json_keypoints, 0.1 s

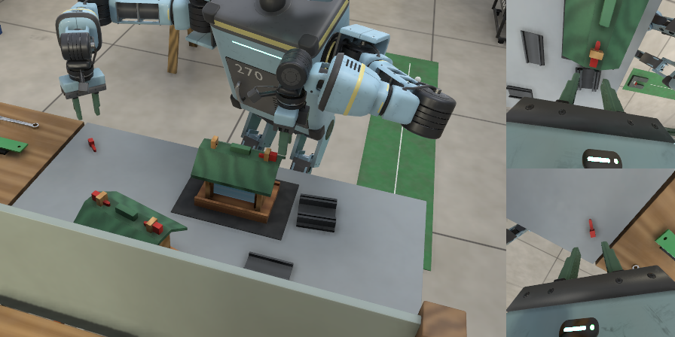R 469 -364 118, 0 1 -100, 88 -47 -1, 40. L 385 215 219, 0 1 -100, -97 -26 -1, 40. Base. Camera 1330 632 1022, -67 -35 -65, -51 86 6
{"right": {"points": [469.0, -365.1, 238.5, 442.4, -350.1, 118.6, 495.2, -377.9, 118.3]}, "left": {"points": [384.6, 214.0, 339.3, 356.1, 207.3, 219.2, 414.0, 222.9, 219.5]}, "base": [0.0, 0.0, 0.000]}

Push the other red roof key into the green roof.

{"right": {"points": [469.3, -371.6, 196.5, 444.2, -356.2, 76.4, 496.5, -385.0, 76.6]}, "left": {"points": [373.1, 262.9, 348.6, 343.8, 256.4, 228.6, 401.8, 272.1, 228.6]}, "base": [0.0, 0.1, 0.000]}
